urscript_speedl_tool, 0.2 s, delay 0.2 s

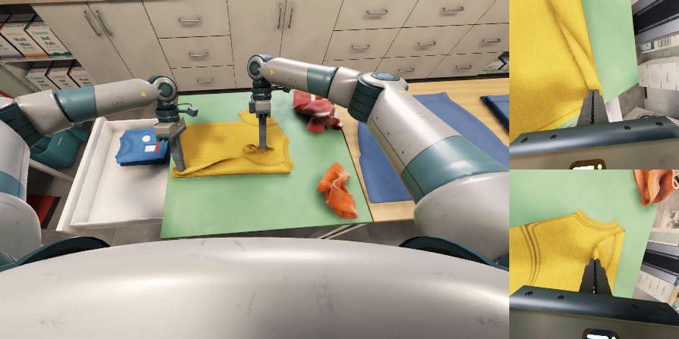R 31 619 412, 4 82 -57, 3 -57 -82, 3. L -261 620 321, 3 82 -56, -3 -56 -83, 2. Base. Head 0 63. Camera 1467, 0 89 45, 100 0 0

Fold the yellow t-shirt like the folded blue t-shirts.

speedl(in_tool([-0.001, 0.006, -0.009, 0.00, 0.00, 0.00]), a=5) # right
rq_move(223) # right
speedl(in_tool([0.001, 0.003, -0.004, 0.00, 0.00, 0.00]), a=5) # left
rq_move(222) # left
set_base([0.000, 0.000, 0.00])
set_head([0.00, 0.00])
